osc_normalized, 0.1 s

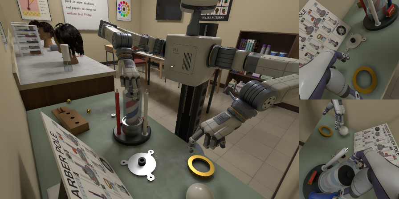R 526 11 208, 2 0 -100, 43 90 0, 76, tips 14 1 125, 23 92 126, 7 92 125, -10 43 56, -22 42 51. L 489 341 107, 0 0 -100, -76 64 0, 96, tips 15 12 123, 24 -105 125, 6 -106 125, -10 -41 66, -22 -39 60. Base. Camera 932 446 470, -69 -58 -44, -66 75 5

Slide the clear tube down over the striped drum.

[0.000, 0.000, 0.000, 0.000, 0.000, 0.000, -0.30, 0.000, -0.044, -0.006, 0.001, 0.024, 0.000, 0.000, 0.025, 0.000, 0.000, 0.000, 0.000, 0.000, 0.000, 0.000, 0.005, 0.004, -0.039, 0.000, 0.000, -0.042, -1.00, 0.000, 0.000, 0.000, 0.000, 0.000, 0.000, 0.000, 0.000, 0.000, 0.000, 0.000, 0.000, 0.000, 0.000, 0.000, 0.000, 0.000, 0.000]
